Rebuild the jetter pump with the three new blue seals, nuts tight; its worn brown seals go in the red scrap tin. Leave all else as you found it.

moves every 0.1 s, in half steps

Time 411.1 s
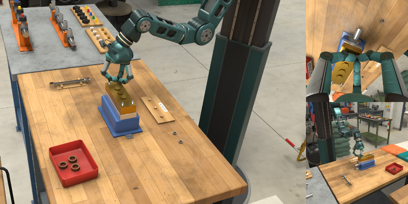C534 R482673538500600500595500533008t500488636i511506636m489506636e555632573

R500506500500520500500
R500506500500542500500
R500506500500572497500
R500506500500598497500m515490486
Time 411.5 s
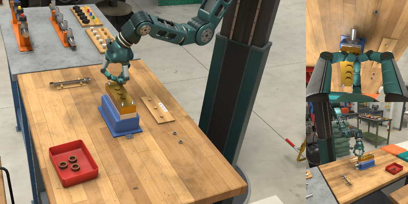C534 R482673538501600500600499493008t500488636i511506636m489506636e554631571

R501506498501610498500m515490486
R501506498503612500500m515490486
R500506500500614500500m515490486
R498506499500614500500m515490486
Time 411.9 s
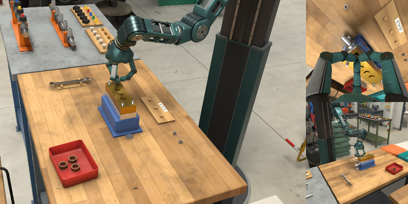C534 R482673538500600499561499421008t500488636i511506636m489506636e548625563

R498506499501612498500m515490486
R498504499501604498500m515490486
R498504499501566498500m515490486
R498504499501524498500m515490486
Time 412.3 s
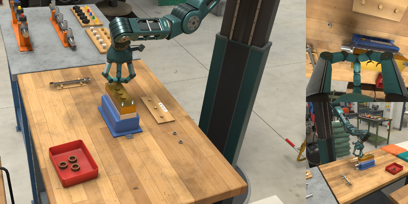C534 R482673538500600499506499400008t500488636i511506636m489506636e538615557

Rm515490486
Rm515490486
Rt500508495i489493491m512492490
Rt500503498i496497497m504497497
R498502499500496500500t500499500i501500500m499500500
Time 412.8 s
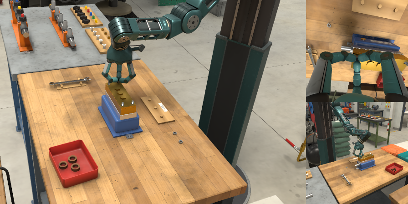C534 R482673538500600500506500400008t500488636i511506636m489506636e537614557

R498502499500480500500t500498500
R498502499500460500500t500497500i502501500m498501500
R500502500500430500500t500497500i502501500m497502500
R500502500500402500500i502501500m498501500
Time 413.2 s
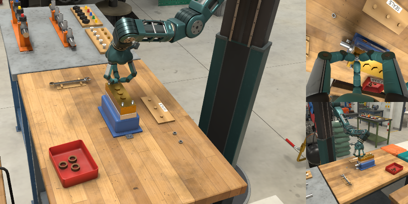C534 R482674537501600500545499411013t500485636i513507636m487508636e542619559

R502502501500392500500
R502500501500390500500
R502500501500390500500
R500500503499390502500
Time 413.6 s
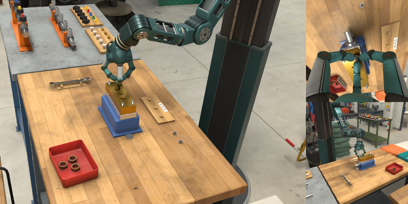C534 R482674537501600500596499473014t500485636i514508636m486508636e552629567

R499500502499390502500t500499501
R499500502499398502500
R499500502499436502500i501500501m499500501
R499500502500476500500
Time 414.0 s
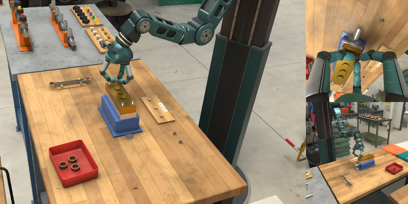C534 R482673538500600500595500532015t500484636i514508636m486508636e555632573

hold
hold
R501500498500502500500
hold
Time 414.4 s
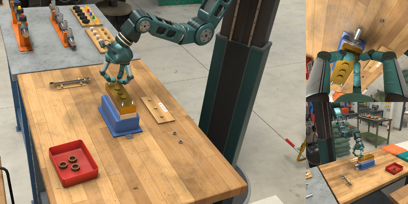C534 R482673537500600500595500532016t500484636i514508637m486508637e555632573

R502502501t500505500i495497500m504497500
R502502501500502500500
R503502500t500505500m505497500
R501502498500502500500t500503498i495497496m505497496
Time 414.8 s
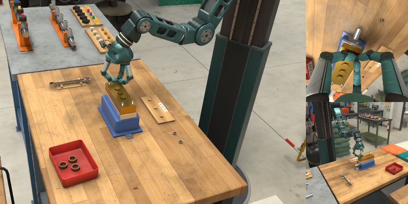C534 R482673538500600500595500531009t500487637i511507638m489507638e555632573

R501502498500512500500
R501502498500530500500
R501502498501556498500i495497496
R501502498501584498500t500503497i494497495m505497496
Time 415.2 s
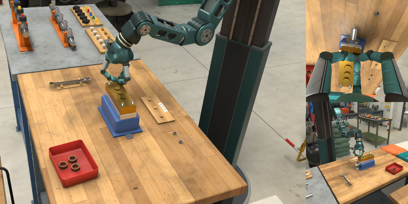C534 R482674538501600500600499500009t500487636i511506637m489506636e555632572

R501502498500604500500
R501500498500610500500t500505497i493496495m506496496
R501500498500610500500
R501500498503610500500t500506496i492495494m508495494
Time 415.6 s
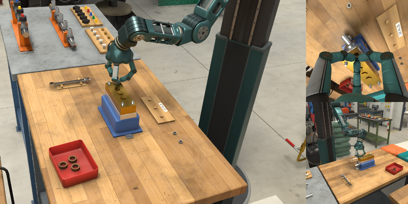C534 R482674537500600499569499427009t500487636i511506636m489506636e549626564

R501500498501612498500
R500500500501612498500t500507495i491495493m509495493
R500500500501584498500
R500498500503540500500t500508495i490494492m510494492
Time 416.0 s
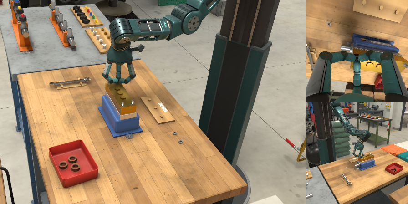C534 R482674537500600500507500400008t500487636i510506636m489506636e538615557

hold
Rt500509494i489493491m511493491
R500500500498500499500
Rt500510493i488493490m512492490
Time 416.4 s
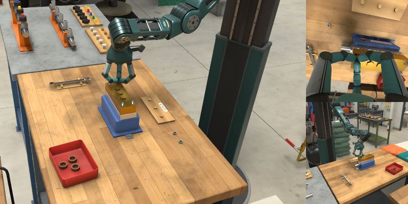C534 R482674537500600500505500400008t500487636i510506636m489506636e537614557

hold
Rt500505496i493496495m507496495
R500502500500498500500t500499500i499500500m501500500
R500502500500488500500i501500500m499501500
R500502500500472500500t500498500i502501500m498501500
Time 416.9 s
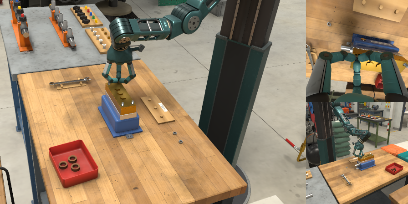C534 R482674537500600500512500401009t500487636i510506636m489506636e538615557

R500502500500446500500t500497500i503501500m497501500
R500500500500414500500
R500500500500396500500
R502500501500390500500
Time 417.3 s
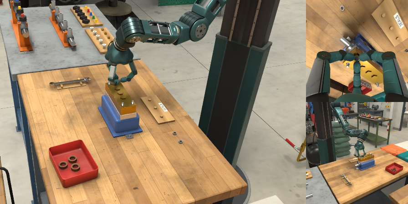C534 R482674537501600500570499429014t500484636i513507636m487508636e546623561

R502500501500390500500
R500500503499390502500i501500500
R500500503499390502500
R500500503500390500500t500500501
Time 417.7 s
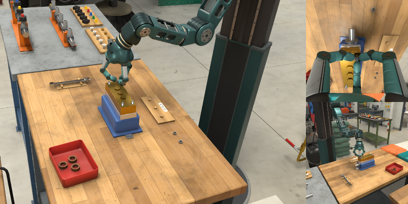C534 R483674537501600500600499504015t500484636i513508636m486508636e554631570

R499500502500414500500
R498500499499458502500
hold
hold
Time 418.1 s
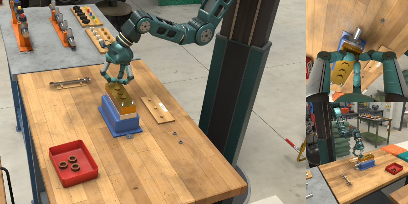C534 R482674537500600500595500532015t500484636i514508636m486508636e555632573

hold
hold
Rt500502500i498499500m502499500
R500502503501502498500t500505500i496498500m504498500
hold
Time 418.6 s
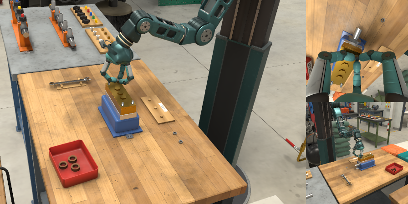C534 R482674537500600500595500532011t500486636i512507636m488507636e555632573

R500502500500506500500t500499500i500500501m504498500
R500502500500522500500t500503498i496498497m504498497
R500502500500540500500
R500504500501570498500
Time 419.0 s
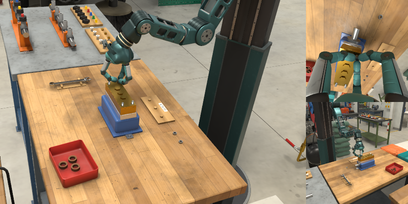C534 R482674537500600500599500516009t500487636i511507636m489506636e555632572

R500502500501596498500
R500502500500608500500t500503498i495497497m504497497
R501502498502612501500t500504497m505497496
R501502498502612501500i494496496m506497496
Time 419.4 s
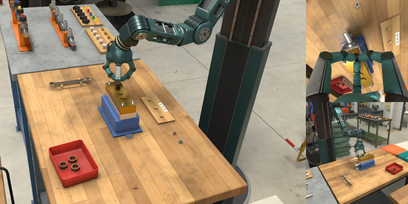C534 R482674537500600500582499442009t500487636i511506636m489506636e550627565

R500502500500610500500t500505497
R500502500500610500500i493496495m507496495
R500502500501602498500
R500500500501564498500t500506496i492495494m508495494
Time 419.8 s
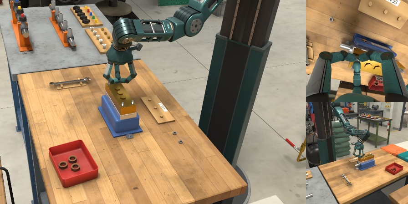C534 R482674537500600500515500401009t500487636i511506636m489506636e539616558

R502500501t500507496i491495494m509495494
Rt500507495i491494493m510494493
hold
Rt500506496i493496495m508495494
Rt500502499i497498498m503498498
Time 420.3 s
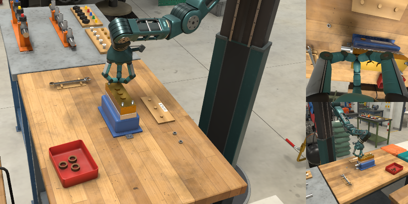C534 R482674537500600500505500400008t500488636i510506636m489506636e538615557

R500502500500494500500t500499500i501500500m499500500
R500502500500478500500t500498500i501501500m499501500
R500502500498458499500t500497500i502501500m498501500
R500502500498428499500i502501500m498501500
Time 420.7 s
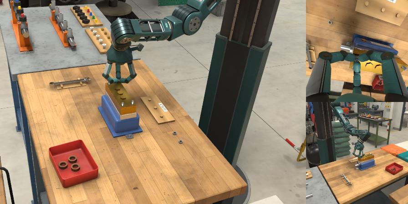C534 R482674538501600500520500402011t500486636i511506635m488507636e540617558

R500502500499402502500
R500500500499390502500
R500498500499390502500
R500500500500390500500
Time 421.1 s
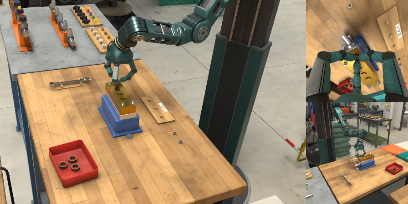C534 R482674537501600500583499445013t500485636i512507635m487508636e550627565

R499500502502396501500i501501500
R499500502500436503500t500499501i501501501m499500501
R499500502499478502500
hold
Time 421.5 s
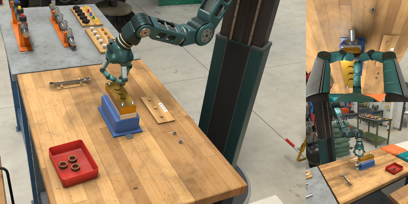C534 R482674538500600500600500492015t500484636i513508636m486508636e554631570

hold
hold
hold
R502500501
R503502500
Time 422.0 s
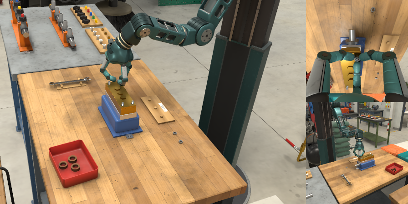C534 R482674538500600500600500491015t500484637i514508636m486508636e554631570

R503502500
hold
hold
R498498499t500503500i498499500m502499500
R498498499500506500500t500505500i496498500m504498500
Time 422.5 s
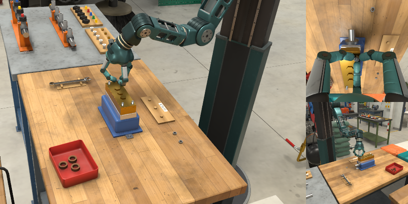C534 R482674537500600500600500491015t500484637i513508636m486508636e554631570

R498498499500520500500t500505500i496498500m504497500
R500500500500540500500t500500499i499500500m504497500
R500502500501570498500t500504496i494496495m506497495
R500502500501598498500t500514489i482490484m517490484
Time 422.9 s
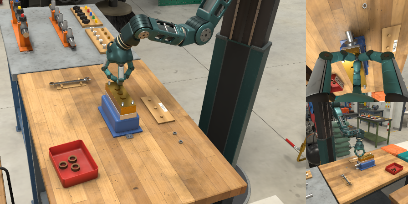C534 R482674537501600500592499461009t500487636i511506636m490506637e552629567

R500500500500608500500t500521483i475485473m525486473
R500500500500610500500t500523481i473484470m527485469
R500500500500612500500
R500500500500604500500i473484469
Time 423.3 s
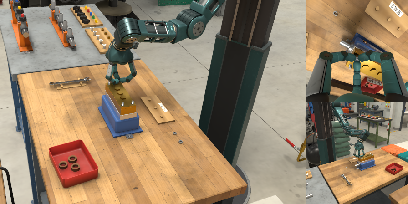C534 R482674537500600499533499406008t500488636i510506636m490506636e542619559

R502500501501564498500m527484468
R502500501501522498500
hold
hold
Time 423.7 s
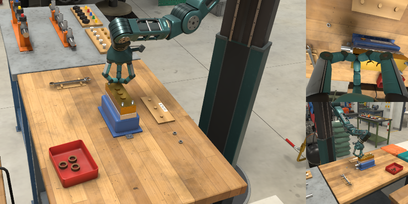C534 R482674537500600500505500400007t500488637i510506637m490506637e538615557

Rt500518485i478487477m522487476
R502502501501498498500t500507495i491495493m509495493
Rt500499500i500500501m499500500
R502502501501494498500t500498500i501501500m499501500
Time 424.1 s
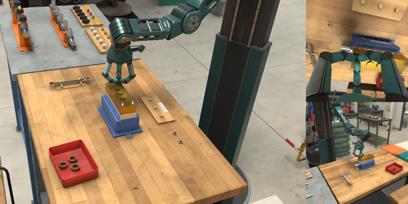C534 R482674537500600500507500400008t500487636i510506637m489506637e538615557

R500502500501480498500t500497500i502501500m498501500
R500502500500460500500t500497500i503502500m498501500
R500502500500428500500t500497500i503502500m497502500
R500500500502402501500
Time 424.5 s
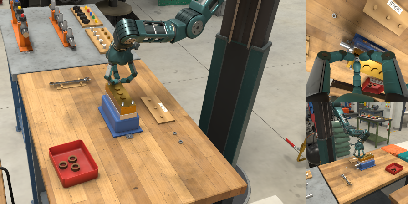C534 R482674537501600501546500411015t500483636i513508637m487508637e542620559

R500500500503390503500t500499500
R503500500502388504500
R502500501500390503500t500501500
R500500503500390503500
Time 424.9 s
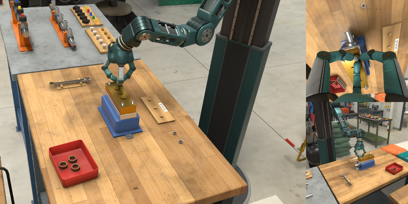C534 R482674537498600501597502475016t500483636i514508637m486508637e553630567

R499500502500390503500
R499500502499398504500
R499500502499436504500
R500500500500476503500
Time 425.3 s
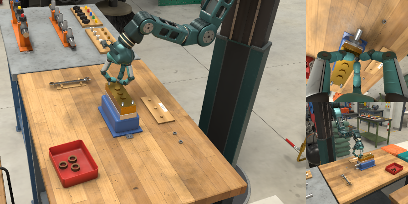C534 R482674537495600499594505533016t500484636i514508637m486508637e558634575

R500500500500496500500
hold
Rt500503500i497498500m503498500
R500500500500502500500t500505500i495497500m505497500
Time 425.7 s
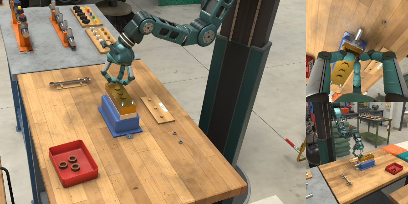C534 R482674537495600499594505534013t500486636i513507637m487508637e558634575

R503500500
R503500500500502500500t500502500i500500499m501499499
R501502498500506500500t500508494i488493490m512493490
R501502498500520500500t500516486i479488479m521488479
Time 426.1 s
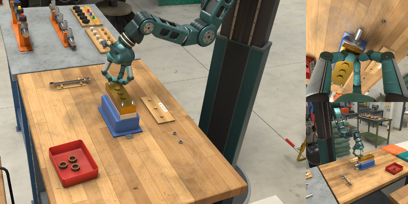C534 R482674537495600499595505529009t500488636i511507636m489506636e558634575

R501502498500540500500t500514489i481489483m518489483
R501502498501570498500t500514488i480489482
R501502498501598498500m519489482
R501502498500610500500t500515488i479488481m520489482
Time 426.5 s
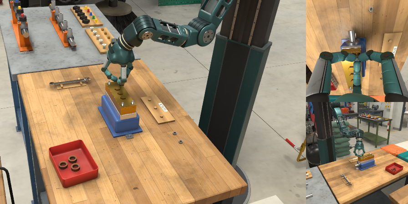C534 R482674537496600502596504472008t500488636i511506636m489506636e555631569

R501502498500610500500t500515487i479488480m520488481
R501502498500610500500
R501502498500612500500t500516486i478487479m521488479
R501500498501612498500
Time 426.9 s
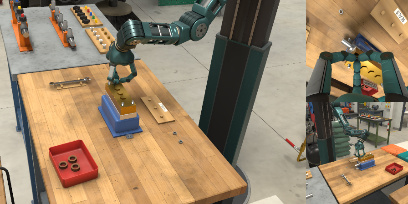C534 R482674538498600503544504410008t500488636i511506636m489506636e546622560

R501500498501604498500t500517486i477487478m522487478
R501500498503566500500
Rt500518485i477486477m523487477
hold
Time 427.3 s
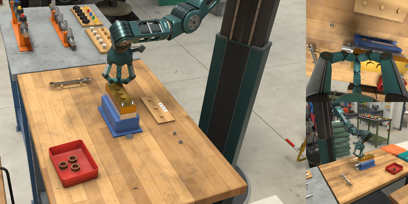C534 R482674537499600505507505400007t500488637i510506637m490506636e538614555

Rt500519482i477486474m524486475
Rt500515487i481489482m519489482
Rt500506496i493496495m507496495
R500502500500500497500t500499500i501500500m499500500
R500502500500498497500t500498500m499501500
R500502500501494498500t500497500i502501500m498501500
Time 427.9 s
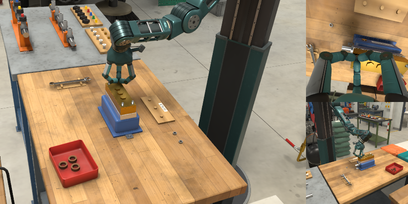C534 R482674537500600505508505400008t500487636i510506637m489506636e538614555

R500502500500480500500t500497500i503502500m497502500
R500502500500462500500t500497500i503502500m496502500
R502500501500432500500m498501500
R503500500499404502500t500499500
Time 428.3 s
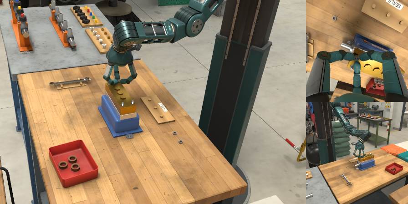C534 R482674537499600504538505408016t500483637i513508637m486508636e543619558

R502500501499392502500t500501500
R502500501499392502500t500501500
R500500503499392502500
R500500503497392500500
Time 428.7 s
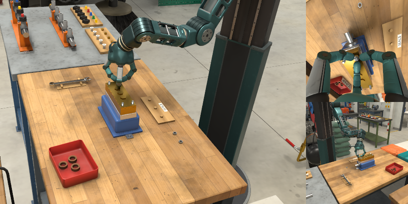C534 R483674537496600500593504464016t500484637i514508637m486508636e554630568

R500500503497390500500
R499500502499398502500
R497500500499438502500
R500500500500478500500
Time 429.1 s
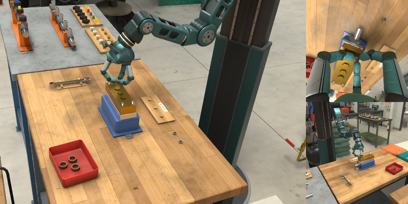C534 R482674537496600497595505531016t500484637i514508637m486508636e557634575

hold
hold
Rt500503500i497498500m502499500
R499502502500502500500t500505500i495497500m504498500
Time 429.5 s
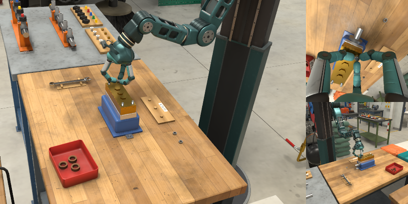C534 R482674537496600497595504532014t500485637i513508637m486508636e557634575

R499502502500504500500t500505500m504498500
R500502500498506499500t500499500i500500499m504498500
R501502498500520500500t500504497i493496495m505497496
R501502498500540500500t500514489i482489483m516491485
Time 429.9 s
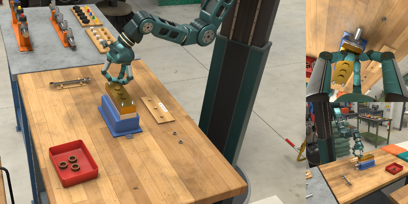C534 R482674537496600497597505525009t500487637i512507637m489506637e557634575

R501502498501572498500t500521483i474485473m524486474
R501502498501598498500t500519485i476486477m522488478
R501502498500608500500t500520483i474485473m524486474
R501502498500612500500t500522480i472484469m526485470
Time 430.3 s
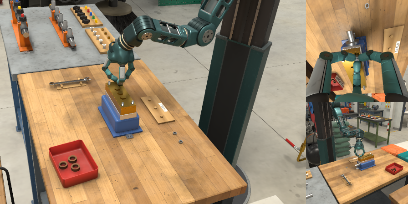C534 R482674537495600499592504461009t500487636i511507637m489506636e554630568

R501502498500612500500t500523479i471483467m527484468
R501502498501612498500
R501502498501612498500
R501500498501604498500
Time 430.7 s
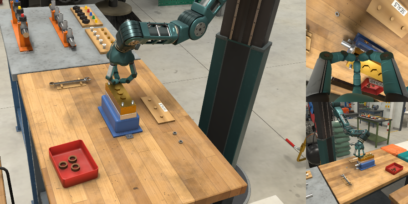C534 R482674537496600503531504405009t500487636i511507637m489506636e543619558

R501500498501564498500
R503500500500522500500
hold
hold
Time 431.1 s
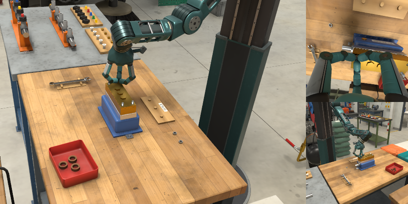C534 R482674537496600504504504400007t500487637i510506637m490506636e539615556

Rt500519484i478487477m522487477
R500502500500500497500t500507495i491495493m509495493
R500502500500498497500t500499500i500500501m499500500
R500504500501494498500t500498500i501501500m499501500
R500504500501480498500t500498500i502501500m498501500
